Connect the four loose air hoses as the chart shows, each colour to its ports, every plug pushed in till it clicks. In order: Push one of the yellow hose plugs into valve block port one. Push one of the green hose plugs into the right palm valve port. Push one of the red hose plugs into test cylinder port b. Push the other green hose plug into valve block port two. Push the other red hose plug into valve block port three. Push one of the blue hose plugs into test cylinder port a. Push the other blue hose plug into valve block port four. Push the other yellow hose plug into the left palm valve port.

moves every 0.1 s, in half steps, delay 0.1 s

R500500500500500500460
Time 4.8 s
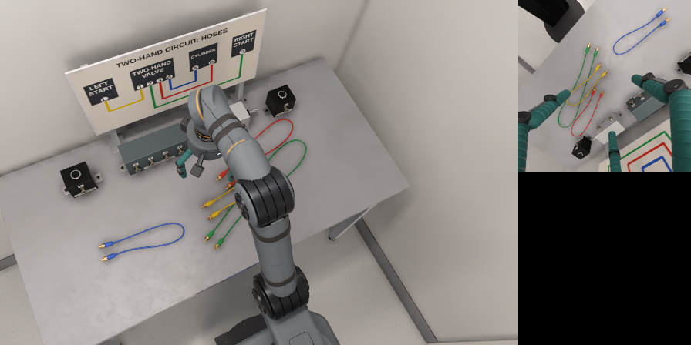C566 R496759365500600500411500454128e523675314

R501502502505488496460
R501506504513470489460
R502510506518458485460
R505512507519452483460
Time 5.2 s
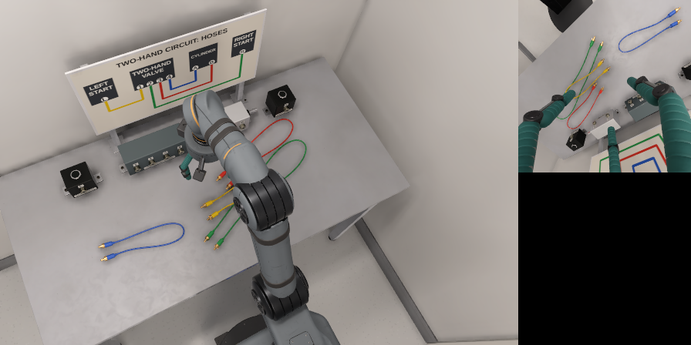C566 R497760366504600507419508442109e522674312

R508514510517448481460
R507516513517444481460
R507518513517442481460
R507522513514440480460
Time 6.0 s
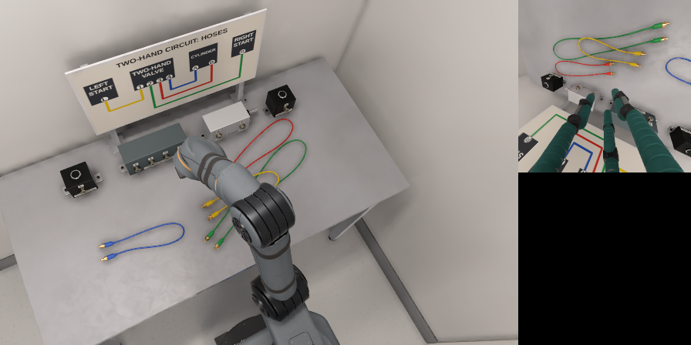C566 R500770372512591539501540408036e522671304

R507532513505436485500
R509538514504436486500
R508538512502438489500
R508540512501438491500
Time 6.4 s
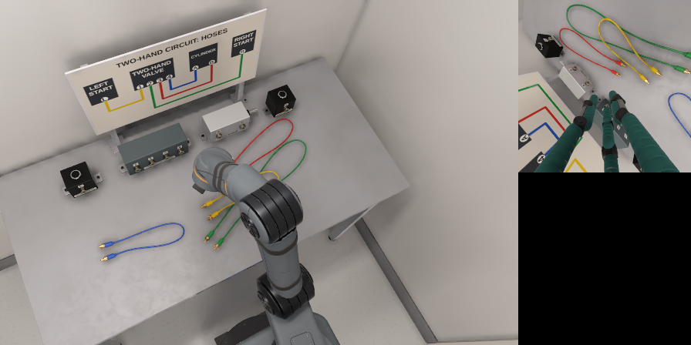C566 R502777375501589546549540423028e525671306

R508540510501442496500
R507542508497446499500
R506542504496450501500
R506542504497452503500e549526549
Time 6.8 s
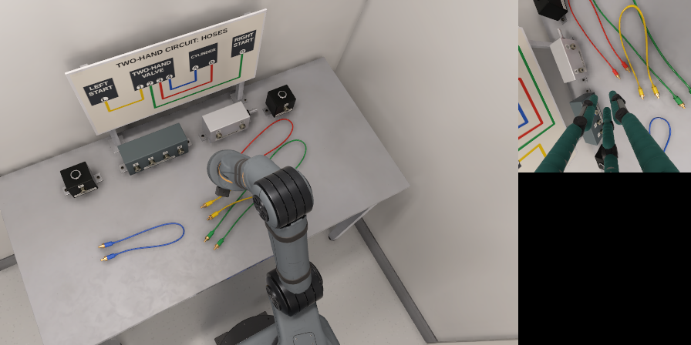C566 R503786377485589543579537451028e531673313

R506544500498454505500e560536549
R508544497497454510500e556538546
R503542497497454516500e551540550
R501540496498454518500
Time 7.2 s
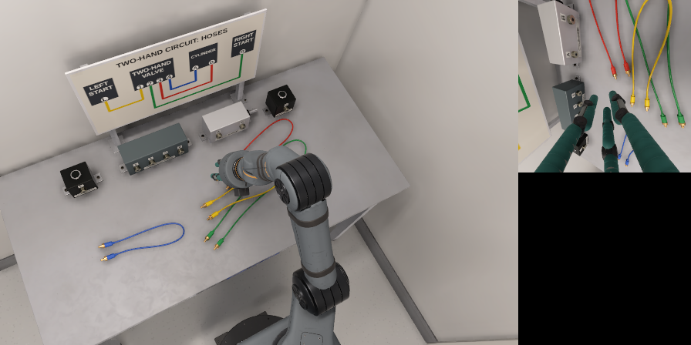C566 R504796377467589532590540482028e541680324

R501540496500454519500
R502540493502454523500
R502538489505454526500
R500534487507454527500
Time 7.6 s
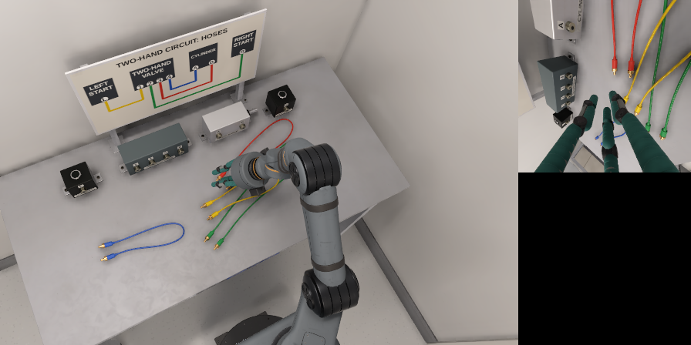C566 R504806375445582516584553514028e551691335

R498530488511454526500
R497530486514452527500
R497528486517450526500
R497526486521448524500
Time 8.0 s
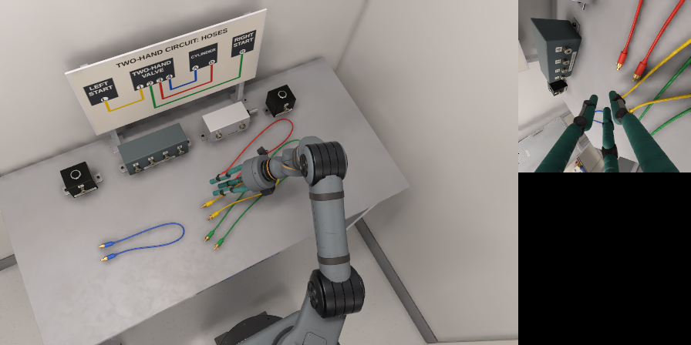C566 R503813371428569499561564547028e560706346

R497524486524448521500
R495520485526446519500
R495516485527444516500
R495516487528444514500
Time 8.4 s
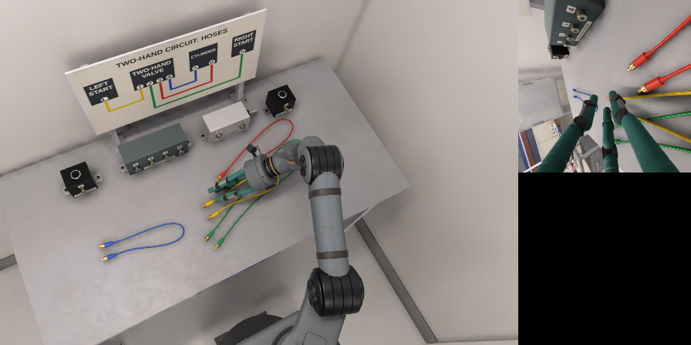C566 R503817368423560478524559577028e563722352

R496514489529444511500
R497510491529446509500
R497506492519460506500
R499504496510482503500
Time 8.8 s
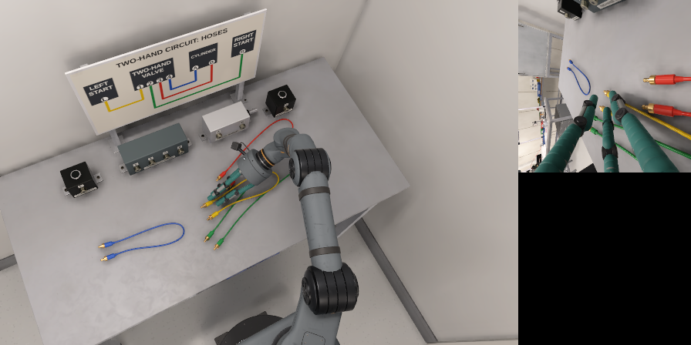C566 R502820365432561460484541590028e558732355

hold
hold
hold
R489508500499502498500
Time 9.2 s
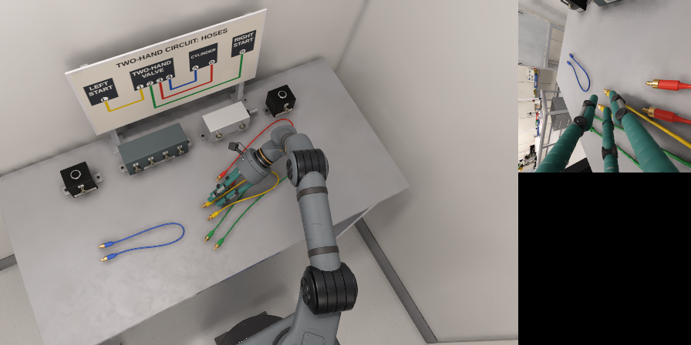C566 R502820365433561459480539590028e557733355

R482514496501502497500
R479518495501500497500
R483518495
R488516496
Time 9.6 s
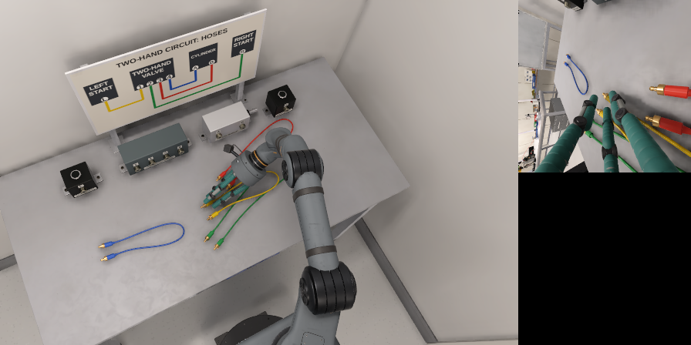C566 R498823364434563459481539590028e554734355

R492510496
R497506497
hold
R499502498
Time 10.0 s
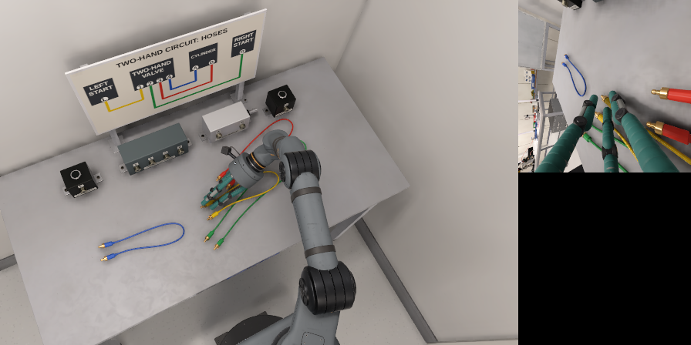C566 R497825364433563459481539590028e553736355

hold
R499502498500500500472
hold
R499504498
hold
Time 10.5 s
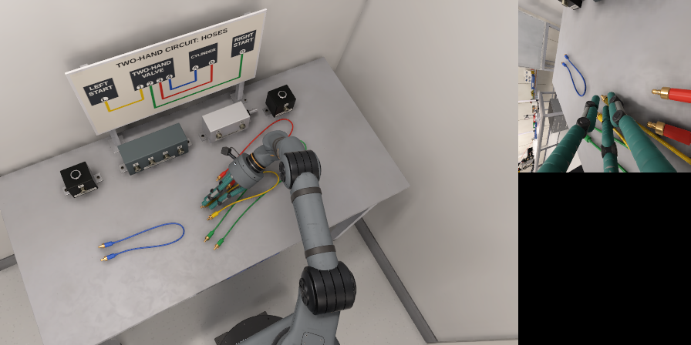C566 R497826363433563459481539590018e553736355

hold
hold
R494476502499510498500
R486450503499520498500
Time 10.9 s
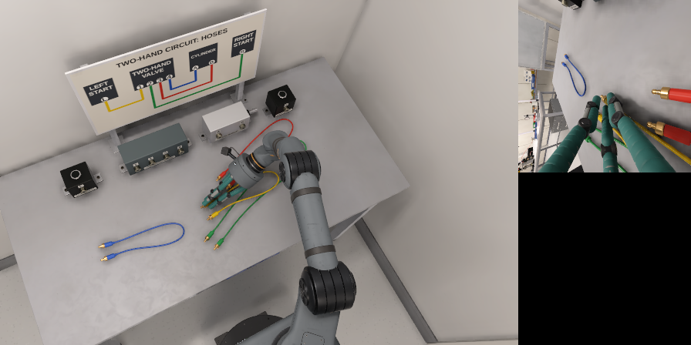C566 R497826363433562459481539590017e553736355

R478438503502528499500
R473442503501534502500
R469450502498536501500
R465458504498536501500
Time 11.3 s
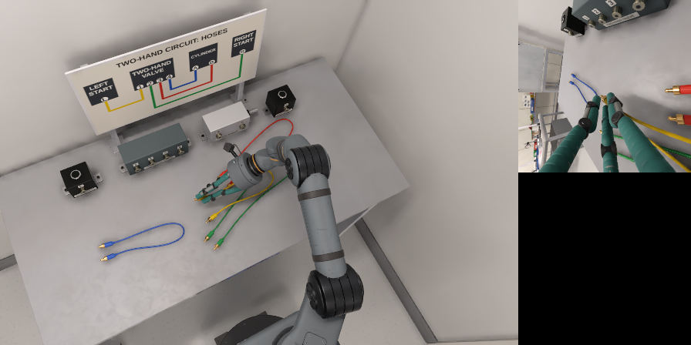C566 R491813364426563477505538592017e554719350

R459464504500536500500e486452460
R459472504500538500500
R458478502500538500500
R456482503500538500500
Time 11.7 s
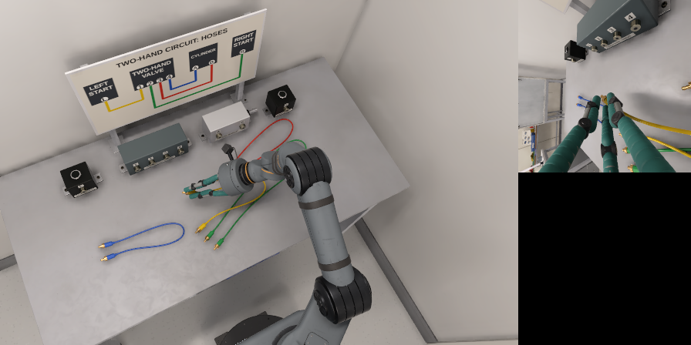C566 R483805365422563499531539587017e551708342

R453488504500538500500
R453492506500538500500
R453494506502538499500
R453496506502538499500
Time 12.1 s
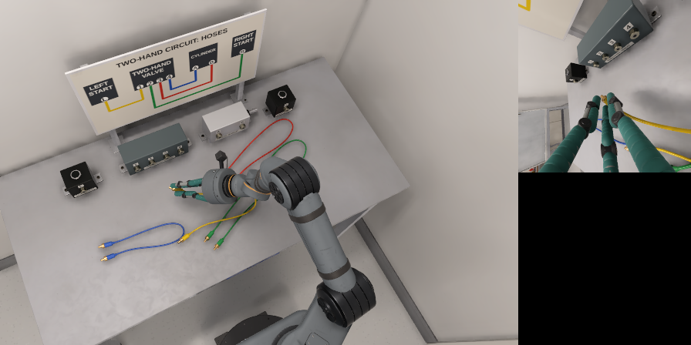C566 R472803366425563521554539575017e542702332

R454500508500540500500
R452502508502540499500
R451504511502540499500
R451508513502540499500
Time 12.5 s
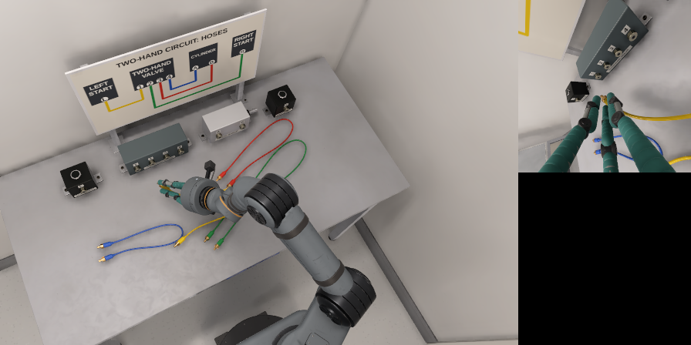C566 R462803367435563542573539556017e530702322

R450514515502540499500
R450520520502540499500
R454526525502540499500
R457534528503540501500
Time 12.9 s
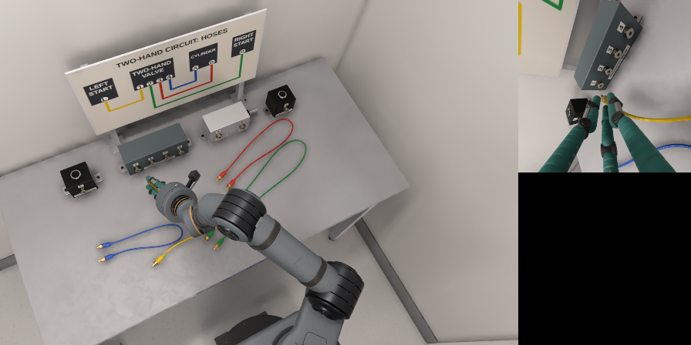C566 R452807370450564558586539532017e514706315

R466536529503534501500
R473534526502526499500
R482526521502514499500
R491518516
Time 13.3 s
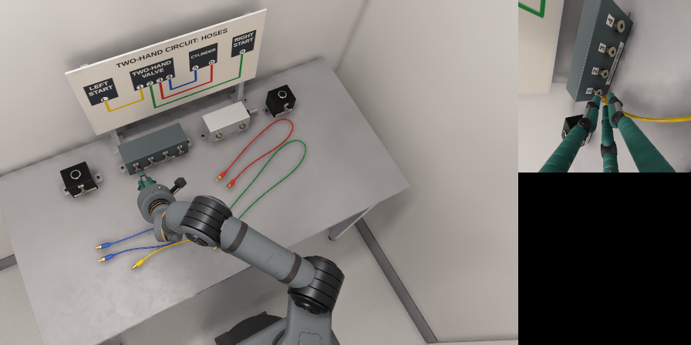C566 R445815375464564568591539512017e497715313

R497508510
hold
hold
hold
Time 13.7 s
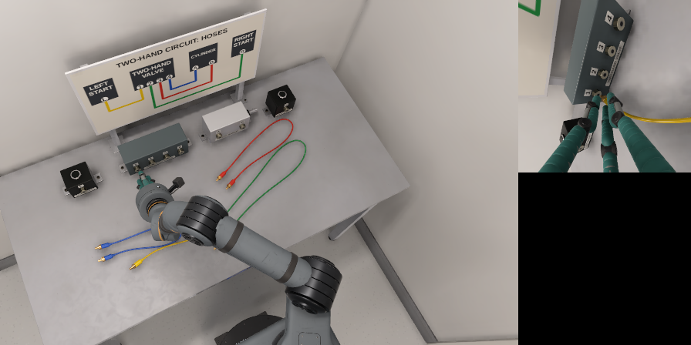C566 R444816377464563569591539512017e495717314

R494500506
R489498510500502500500e483498506
R491500510e481496507
R492500507
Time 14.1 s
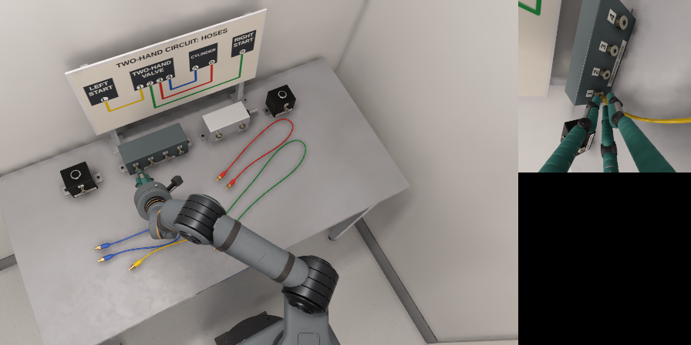C566 R443816378464563569591539511017e494717315

R495498510
R494496513
R491496518503500501500
R491494522505500502500
